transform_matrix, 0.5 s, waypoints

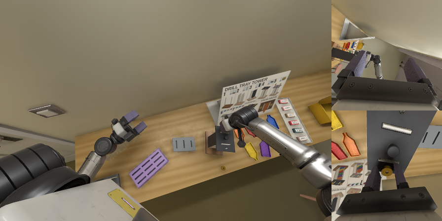R 540 -135 195, 0 0 -100, -77 64 0, 35. L 293 235 317, 96 -26 4, 3 27 96, 94. Base. Camera 208 32 868, 32 22 -92, 56 -83 0
right matrix: -0.640 -0.768 -0.001 0.540 -0.768 0.640 0.001 -0.135 0.000 0.001 -1.000 0.195; gripper: 0.035
left matrix: 0.263 0.033 0.964 0.293 0.926 0.272 -0.262 0.235 -0.271 0.962 0.041 0.317; gripper: 0.094
base: 0.000 0.000 0.000

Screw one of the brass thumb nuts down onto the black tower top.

right matrix: -0.643 -0.766 0.000 0.540 -0.766 0.643 0.001 -0.135 -0.001 0.001 -1.000 0.194; gripper: 0.027
